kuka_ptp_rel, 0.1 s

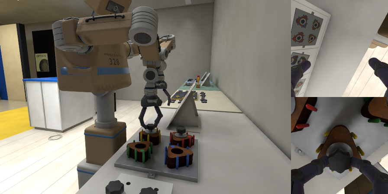R joints 95 4 -116 109 -63 -4 -28, 295 -95 90, 0 1 -100, -75 -66 0, 32, tips 0 -24 145, 0 24 146. L joints 105 21 -118 129 -64 -3 -143, 277 186 135, 0 0 -100, -92 -40 0, 102, tips 0 60 146, 0 -59 147. Torso joints 619. Base. Camera 484 -810 352, -28 94 -17, 96 29 0

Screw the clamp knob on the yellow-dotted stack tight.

R: PTP_REL {A1 -0.37, A2 0.10, A3 0.61, A4 -0.05, A5 -0.79, A6 -0.19, A7 11.97}
R: GRIP(16.8)
L: PTP_REL {A1 0.10, A2 0.00, A3 0.02, A4 0.05, A5 0.00, A6 0.08, A7 0.05}
